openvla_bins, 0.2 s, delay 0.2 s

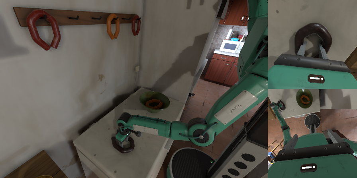R 477 -529 616, -5 85 53, 56 -41 72, 110. L -65 353 785, -7 84 53, -55 42 -73, 42. Camera 734, 5 -85 -53

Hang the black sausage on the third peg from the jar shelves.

128 128 128 128 128 128 255 128 121 124 128 128 128 101
